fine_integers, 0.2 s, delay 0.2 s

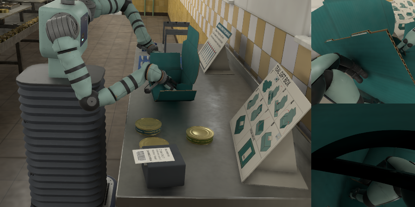R 539 -91 33, 78 -13 -61, 16 99 0, 0, tips 18 31 105, 17 41 104, 4 39 102. L 462 139 73, 6 -57 -82, -89 34 -30, 40, tips 12 -13 104, 17 -64 105, 3 -65 105. Base. Camera 380 -1629 610, 3 92 -39, 100 -2 3
53900,-9056,3263,1853,22179,-852,0,1764,3062,10466,1702,4094,10405,384,3873,10192,46193,13875,7327,14652,-23460,7813,3956,1246,-1283,10411,1750,-6448,10522,316,-6549,10496,0,0,0

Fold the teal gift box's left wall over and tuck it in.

53998,-9007,3013,1923,22108,-830,0,2238,6167,8864,1604,2316,9310,488,2340,8956,46694,13081,8793,12704,-26039,6446,3992,1253,-1268,10411,1803,-6551,10509,313,-6540,10497,2,-13,-3
